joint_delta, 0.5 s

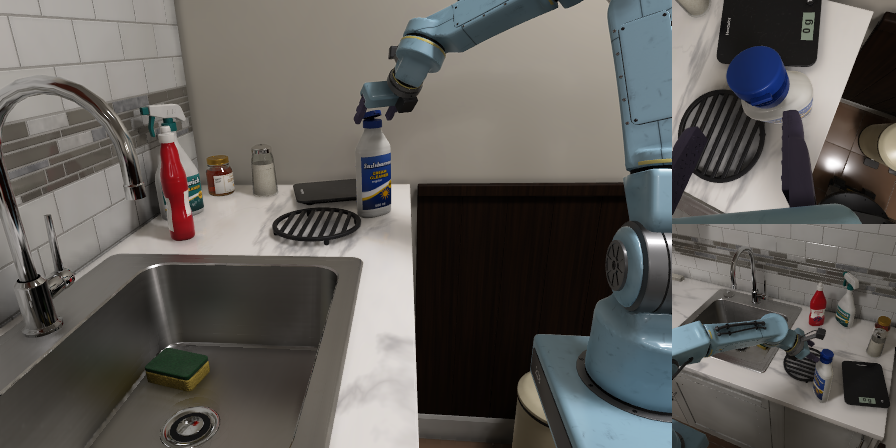R joints 92 22 60 103 -76 40 -127, 438 -430 405, 37 -61 -70, -85 -53 1, 63. Torso joints 494. Base. Camera 377 616 553, 16 -92 -35, -99 -16 -4

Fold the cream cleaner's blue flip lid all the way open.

R450530477437488541474500 B500500500
